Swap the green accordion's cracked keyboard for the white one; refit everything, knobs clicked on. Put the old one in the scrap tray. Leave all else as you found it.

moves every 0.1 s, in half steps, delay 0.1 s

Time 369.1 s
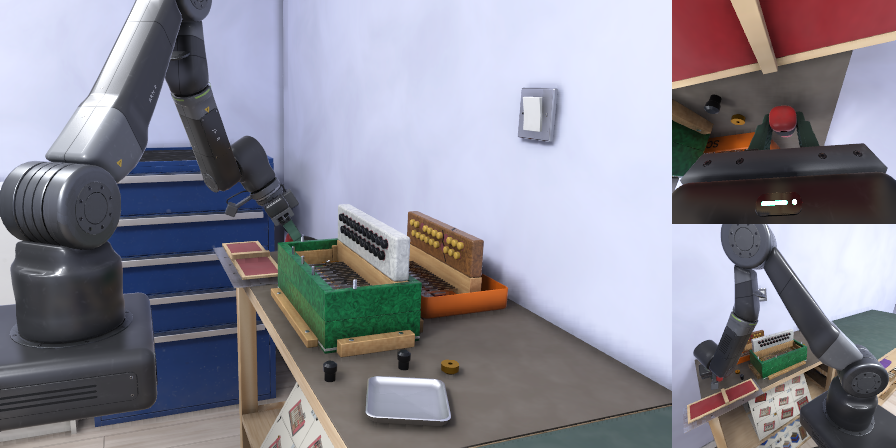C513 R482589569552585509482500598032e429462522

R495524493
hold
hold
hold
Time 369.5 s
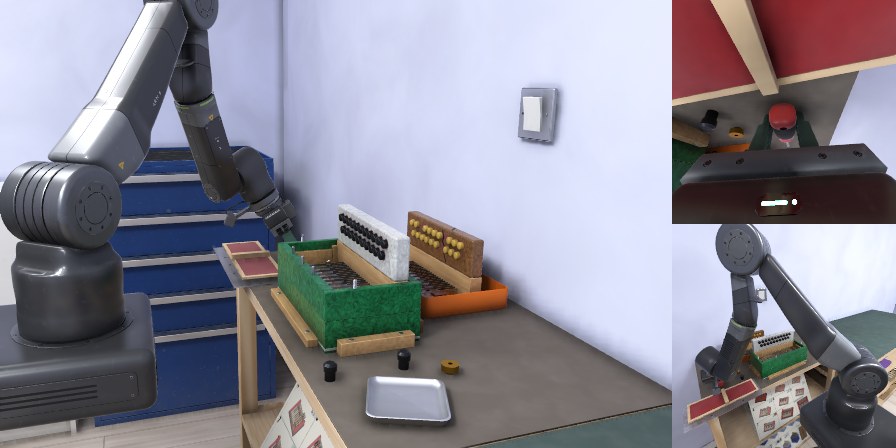C513 R481594569552585510481500598031e430465525

hold
hold
R499498498500500500500
hold
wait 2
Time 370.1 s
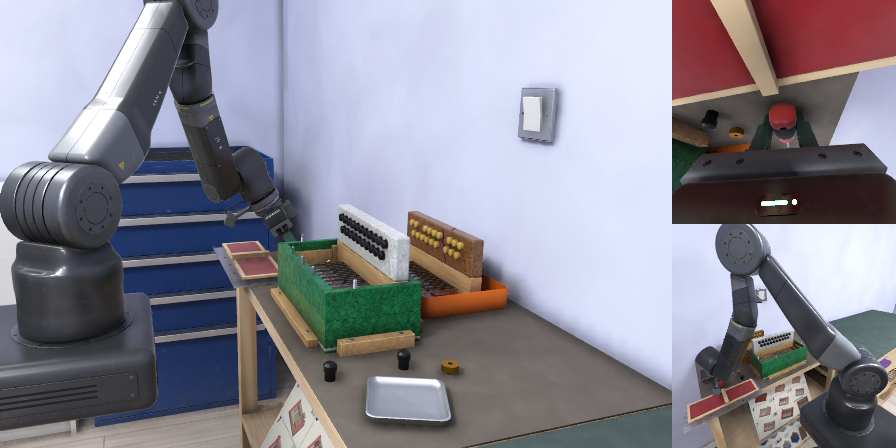C513 R481594569552585509481500598031e430465525

R500498497500500500515
hold
hold
hold
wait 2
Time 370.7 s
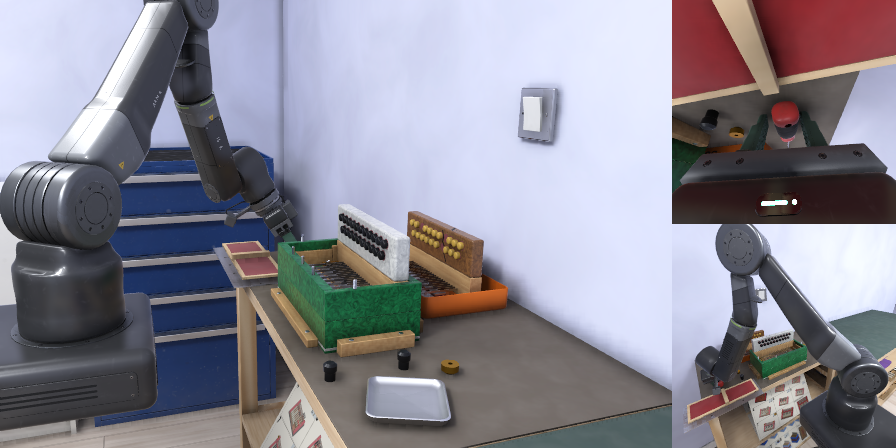C513 R481594569551585509481501598046e430465525

hold
hold
hold
R498476497501500504500
R497452495502504506489
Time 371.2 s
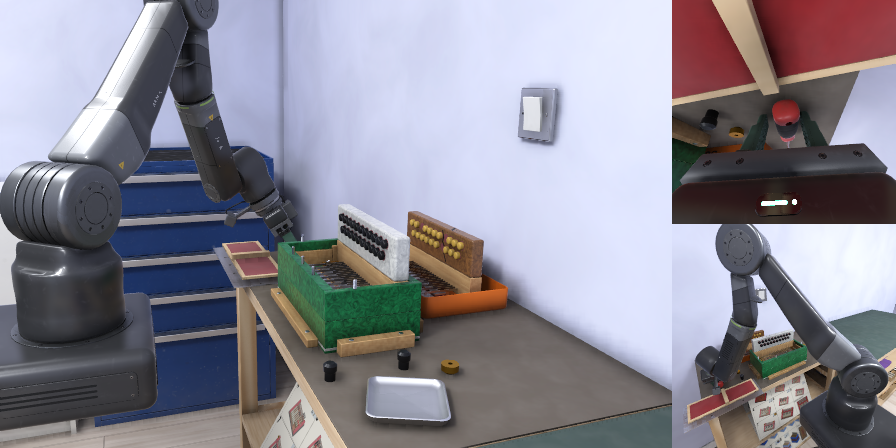C513 R481594569551586509481501598046e430465525

R488448494509520506500
R481458491516540508500
R479472491524560513500
R479484491529576516500
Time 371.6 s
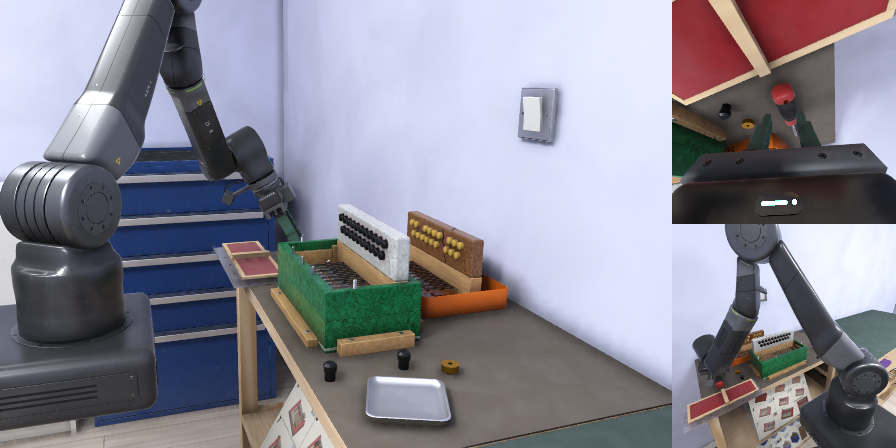C513 R478584568547588507503491600035e425458519

R476490490530582518500
R473492490530582518500
R471494491532582517500
R473494492533582519500
